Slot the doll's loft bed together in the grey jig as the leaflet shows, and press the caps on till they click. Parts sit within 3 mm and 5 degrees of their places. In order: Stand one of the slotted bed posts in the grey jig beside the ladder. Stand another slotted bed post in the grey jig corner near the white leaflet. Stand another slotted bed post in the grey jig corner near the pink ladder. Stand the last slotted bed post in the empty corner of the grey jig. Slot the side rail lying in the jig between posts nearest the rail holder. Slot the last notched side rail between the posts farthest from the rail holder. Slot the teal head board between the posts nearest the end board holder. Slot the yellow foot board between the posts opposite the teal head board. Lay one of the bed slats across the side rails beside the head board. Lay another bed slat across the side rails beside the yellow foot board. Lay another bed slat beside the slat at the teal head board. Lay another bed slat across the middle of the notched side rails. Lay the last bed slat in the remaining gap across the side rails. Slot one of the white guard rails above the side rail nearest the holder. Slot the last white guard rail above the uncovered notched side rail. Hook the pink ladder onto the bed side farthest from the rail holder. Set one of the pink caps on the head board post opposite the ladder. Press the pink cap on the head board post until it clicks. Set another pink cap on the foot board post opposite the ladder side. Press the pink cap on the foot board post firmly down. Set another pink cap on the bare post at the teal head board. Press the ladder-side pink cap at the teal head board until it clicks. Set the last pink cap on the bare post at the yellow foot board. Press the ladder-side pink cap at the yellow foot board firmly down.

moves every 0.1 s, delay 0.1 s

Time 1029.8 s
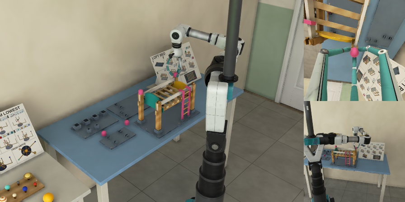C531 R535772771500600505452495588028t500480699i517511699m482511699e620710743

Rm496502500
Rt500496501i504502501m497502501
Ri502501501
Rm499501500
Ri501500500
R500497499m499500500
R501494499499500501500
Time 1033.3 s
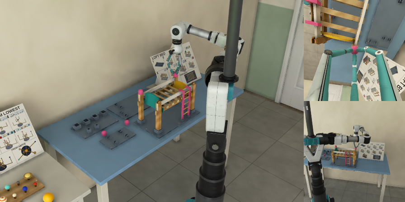C531 R535767771499600500452499588014t500488699i512507700m488508700e619709744

Rt500502501i492494499m511493498
R502509501
R502505501
R502499501
R501492500
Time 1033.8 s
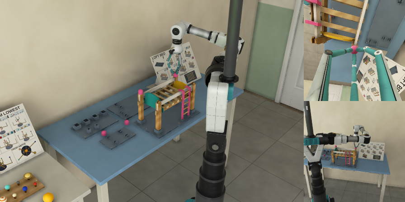C531 R535767771499600500452499588013t500487700i512506701m488506701e619709744

R501487499
R501488498t500503498i497500497m502500497
Ri500504497
R500495498i502503499m495503500
Rt500499500i502501501m498501501
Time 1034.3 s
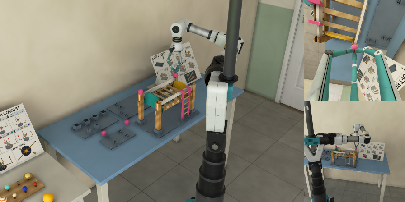C531 R535764771500600500452500588007t500490699i508506698m492505698e619709744

hold
hold
R501503498
R501508498
R501512498e501504499
R501512498
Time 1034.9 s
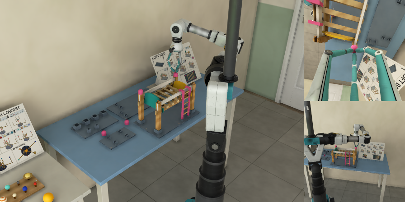C531 R535765771500600500452500588009t500489699i509506699m490506699e619709744

R500511499
R501513499t500500501i500499501
R501514500i499498501m502499501
R502516500t500500502i497497501m504497501
Rt500502501i495495500m508494500
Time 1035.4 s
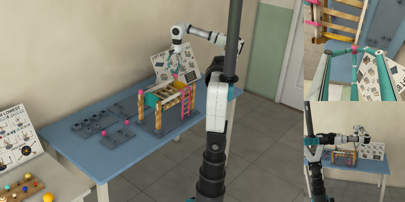C531 R535767771499600501452499588014t500488700i512507700m487508700e619710744

R502515501t500503501i493493499m510492499
Rt500505499i491492497m512491498
R502515501
R502507501
R502499501
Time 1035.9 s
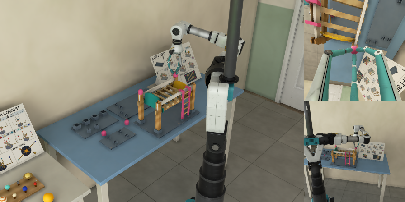C531 R535767771499600501452499588014t500487700i512506701m488507701e619710744

R501492501
R500487499
R500487498t500505498i496501498m502501497
Rt500503497i498506498m495507498
Rt500499499i502505500m496505499
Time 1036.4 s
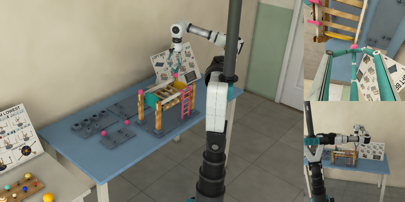C531 R535765772500600500452500588001t500491700i506501699m495502700e619709744

Rt500498501i503501501m498500500
Rt500497502
R501498498m500499501
hold
hold
R501498498
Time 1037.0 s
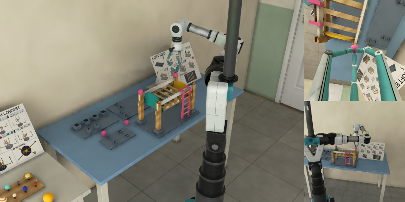C531 R535764771500600500452500588009t500489700i509506699m490506700e619709744

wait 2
Rt500495500i505502500m496502500
Rt500489500i510505500m491505500
Rt500485500i514508500m487508500
Rt500487500i512507500m488507500
Ri507504500m493504500
hold
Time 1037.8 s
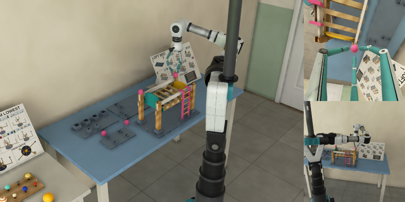C531 R535763771500600500452500588040t500473700i523513699m477513700e619709744

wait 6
R498498497
R494498495500501500500
R484497491500502500500
R471495486500504500500
R458494480500506500500
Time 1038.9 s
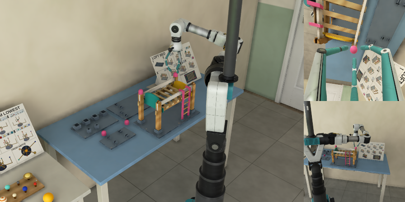C531 R533763770500600500453500588046t500470700i526515699m475515700e617708745

R446494473500508500500
R437496467500509500500
R432497463500509500500
R430498460500510500500e438484507
R430498457500510501500e436483504
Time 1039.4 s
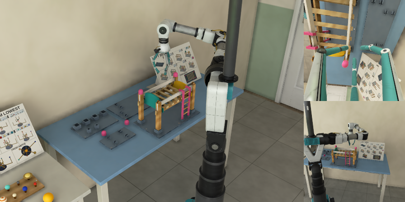C531 R511762760501600500462500593046t500470700i526515699m475515700e598703750

R431500455501510501500e436484500
R433504453501510501500e436487497
R434512452500510501500e436491493
R435522451500510501500e435494489
R437533449500510501500
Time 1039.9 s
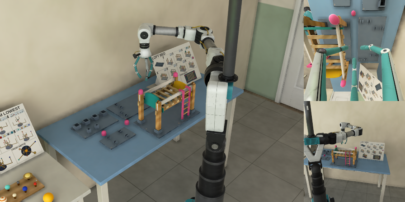C531 R482763742501600500476500597046t500470700i526515699m475515700e570696750

R438543448500510501500
R439551446500511501500
R440556444500511501500
R442559442500510501500
R443561440500510502500
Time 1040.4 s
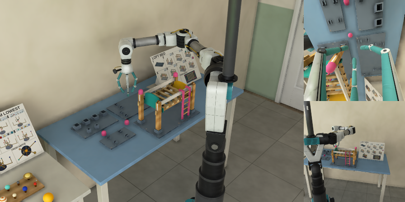C531 R456781721501600500491500600046t500470700i526515699m475515700e541699742

R446560440500510502500
R449557441500510502500
R455552445500509502500
R461545451501507501500
R469537459501506501500
